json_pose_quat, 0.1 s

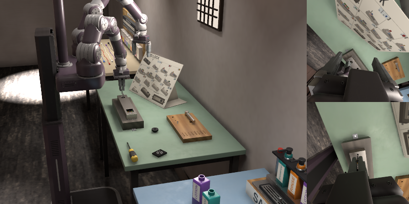R 283 192 126, 1 0 -100, 100 0 1, 8. L 433 289 314, -1 -1 -100, 73 -68 0, 94. Base. Camera -86 -2019 938, 23 90 -38, 97 -25 0
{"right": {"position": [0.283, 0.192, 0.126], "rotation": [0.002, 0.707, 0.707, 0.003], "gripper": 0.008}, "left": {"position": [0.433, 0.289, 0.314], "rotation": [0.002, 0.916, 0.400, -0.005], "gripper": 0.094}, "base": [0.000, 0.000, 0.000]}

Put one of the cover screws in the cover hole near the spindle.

{"right": {"position": [0.283, 0.191, 0.122], "rotation": [0.000, 0.707, 0.707, 0.001], "gripper": 0.000}, "left": {"position": [0.434, 0.289, 0.314]}}
